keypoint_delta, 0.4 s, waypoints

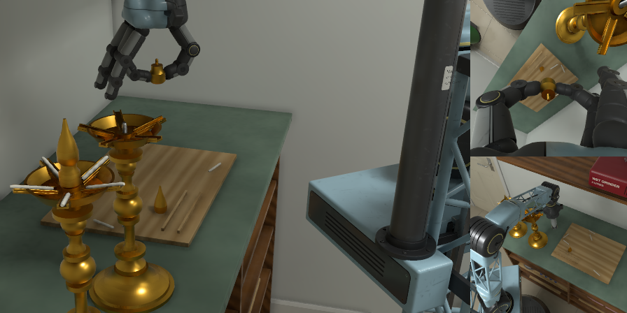R -137 392 1169, 0 100 1, -89 0 -45, 23, tips 0 -25 157, 30 99 175, 0 21 159, -30 100 175. Base. Camera 756, 1 43 90, 100 -3 0

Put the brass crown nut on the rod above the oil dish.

R453488361482500497516499497t500513494i500500500m500479489r500501500 B500500500
